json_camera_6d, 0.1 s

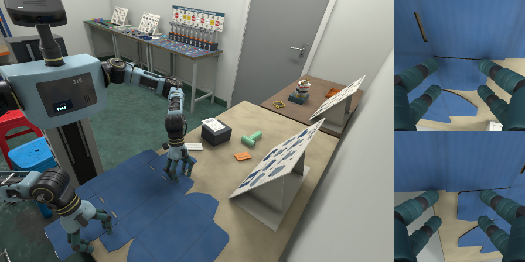R -301 319 608, 30 83 47, 62 -54 56, 46, tips 18 -31 131, 19 31 131, -19 31 131, -19 -31 131. L -69 182 827, 7 97 25, 69 -23 68, 43, tips 18 29 131, 19 -31 131, -19 -31 131, -19 31 131. Base. Camera 1460, 7 -81 -58
{"right": {"position": [-0.301, 0.319, 0.608], "rotation": [-0.722, -0.128, 0.680, 0.624, -0.543, 0.562], "gripper": 0.046, "thumb": [0.018, -0.031, 0.131], "index": [0.019, 0.031, 0.131], "middle": [-0.019, 0.031, 0.131], "ring": [-0.019, -0.031, 0.131]}, "left": {"position": [-0.069, 0.182, 0.827], "rotation": [-0.717, -0.122, 0.686, 0.693, -0.229, 0.684], "gripper": 0.043, "thumb": [0.018, 0.029, 0.131], "index": [0.019, -0.031, 0.131], "middle": [-0.019, -0.031, 0.131], "ring": [-0.019, 0.031, 0.131]}, "base": [0.000, 0.000, 0.000]}

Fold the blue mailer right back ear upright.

{"right": {"position": [-0.300, 0.321, 0.608], "rotation": [-0.722, -0.128, 0.680, 0.625, -0.543, 0.561], "gripper": 0.046, "thumb": [0.019, -0.031, 0.131], "index": [0.019, 0.032, 0.132], "middle": [-0.019, 0.032, 0.131], "ring": [-0.019, -0.032, 0.131]}, "left": {"position": [-0.068, 0.185, 0.829], "rotation": [-0.721, -0.125, 0.682, 0.690, -0.229, 0.687], "gripper": 0.048, "thumb": [0.019, 0.033, 0.131], "index": [0.019, -0.031, 0.131], "middle": [-0.019, -0.031, 0.131], "ring": [-0.019, 0.032, 0.131]}, "base": [-0.010, 0.000, 0.000]}
